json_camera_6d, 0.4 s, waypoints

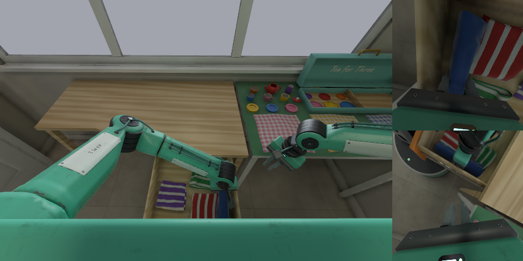R 286 136 616, -23 60 77, -60 -71 37, 13. L 122 284 736, 8 61 79, -100 5 6, 33. Base. Head 0 52. Camera 1402, 0 -61 -79
{"right": {"position": [0.286, 0.136, 0.616], "rotation": [-0.768, 0.375, -0.518, -0.598, -0.710, 0.371], "gripper": 0.013}, "left": {"position": [0.122, 0.284, 0.736], "rotation": [-0.002, 0.789, -0.614, -0.997, 0.045, 0.062], "gripper": 0.033}, "base": [0.000, 0.000, 0.000], "head": [-0.002, 0.907]}

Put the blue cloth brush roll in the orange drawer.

{"right": {"position": [0.286, 0.135, 0.616], "rotation": [-0.768, 0.376, -0.518, -0.598, -0.710, 0.372], "gripper": 0.013}, "left": {"position": [0.122, 0.289, 0.743], "rotation": [0.013, 0.786, -0.618, -0.997, 0.055, 0.049], "gripper": 0.030}, "base": [0.000, 0.000, 0.000], "head": [-0.005, 0.907]}
